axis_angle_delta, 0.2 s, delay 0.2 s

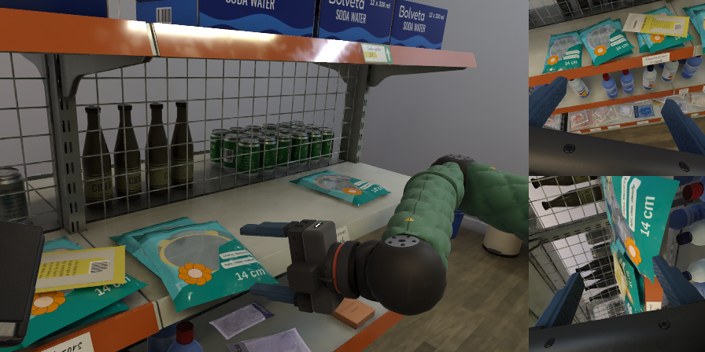R 679 -415 81, 84 -48 -24, -21 12 -97, 80. L 817 11 297, 57 -57 -59, -81 -48 -33, 110. Camera 665 99 370, 1 -95 -30, -100 -3 6

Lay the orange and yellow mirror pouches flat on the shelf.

right position: 0.8 -1.0 -6.2; rotation: -0.68 0.11 -0.73 0.1
left position: 0.0 -0.1 0.0; rotation: -0.59 -0.81 -0.03 0.1
